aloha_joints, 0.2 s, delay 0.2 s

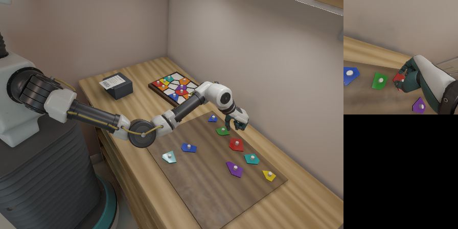R joints 45 52 65 24 -77 27, 514 -691 74, 0 0 -100, 65 -76 0, 11, tips 15 29 125, 15 66 126, 6 43 74, -10 40 66, -21 39 60. Torso joints 233. Base. Camera -219 -815 772, 63 37 -68, 54 -84 4
[0.793, 0.904, 1.127, 0.425, -1.344, 0.479, 0.11, 0.015, 0.029, 0.125, 0.015, 0.066, 0.126, 0.006, 0.043, 0.074, -0.010, 0.040, 0.066, -0.021, 0.039, 0.060, 0.233, 0.000, 0.000, 0.000]

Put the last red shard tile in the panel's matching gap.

[0.779, 0.939, 1.002, 0.440, -1.246, 0.478, 0.11, 0.015, 0.028, 0.125, 0.015, 0.066, 0.126, 0.006, 0.043, 0.074, -0.010, 0.040, 0.066, -0.021, 0.039, 0.060, 0.233, 0.000, 0.000, 0.000]
